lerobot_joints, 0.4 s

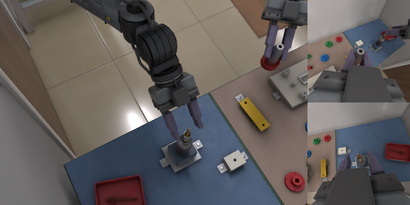R joints -6 10 -25 108 23 -54 3, 510 -159 198, 71 0 -71, 1 -100 0, 50. L joints -8 23 -13 117 -38 -36 29, 466 100 261, 63 -54 -56, -65 -76 0, 24. Torso joints 601. Camera 697 -345 914, -36 19 -91, 47 88 0
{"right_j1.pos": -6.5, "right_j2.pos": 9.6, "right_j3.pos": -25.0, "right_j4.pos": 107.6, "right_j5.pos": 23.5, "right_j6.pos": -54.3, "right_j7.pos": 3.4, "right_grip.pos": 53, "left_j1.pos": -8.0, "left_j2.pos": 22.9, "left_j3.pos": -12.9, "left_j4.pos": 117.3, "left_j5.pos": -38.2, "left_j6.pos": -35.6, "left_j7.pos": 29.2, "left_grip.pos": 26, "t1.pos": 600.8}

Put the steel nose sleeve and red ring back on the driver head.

{"right_j1.pos": -17.9, "right_j2.pos": 15.4, "right_j3.pos": -25.8, "right_j4.pos": 113.0, "right_j5.pos": 22.7, "right_j6.pos": -39.2, "right_j7.pos": 5.7, "right_grip.pos": 53, "left_j1.pos": -0.3, "left_j2.pos": 15.5, "left_j3.pos": -20.8, "left_j4.pos": 112.0, "left_j5.pos": -37.2, "left_j6.pos": -40.9, "left_j7.pos": 25.5, "left_grip.pos": 0, "t1.pos": 600.6}
